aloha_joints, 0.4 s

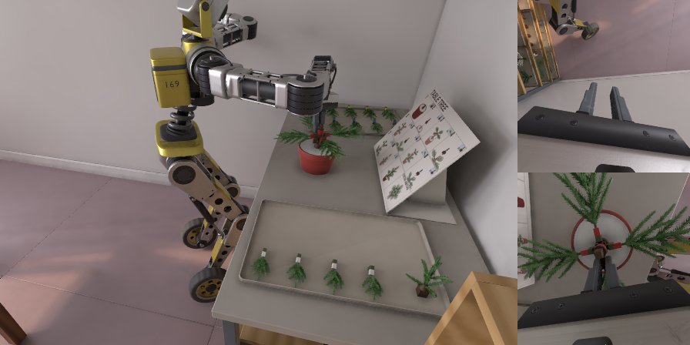R joints 92 57 -91 115 88 -99 -26, 394 -262 922, -2 -16 -99, -99 12 0, 8. L joints 97 22 71 118 -114 -99 -102, 76 512 1014, -14 -12 -98, -67 74 0, 25. Torso joints 365. Base. Camera -100 -1097 1376, 26 79 -56, 95 -31 1
[1.701, 0.379, 1.235, 2.065, -1.997, -1.723, -1.787, 0.23, 1.612, 0.999, -1.587, 2.009, 1.530, -1.724, -0.451, 0.07, 0.365, 0.000, 0.000, 0.000]

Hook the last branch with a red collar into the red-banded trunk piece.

[1.700, 0.378, 1.235, 2.065, -1.997, -1.723, -1.787, 0.23, 1.599, 0.994, -1.593, 2.007, 1.517, -1.712, -0.448, 0.00, 0.365, 0.000, 0.000, 0.000]
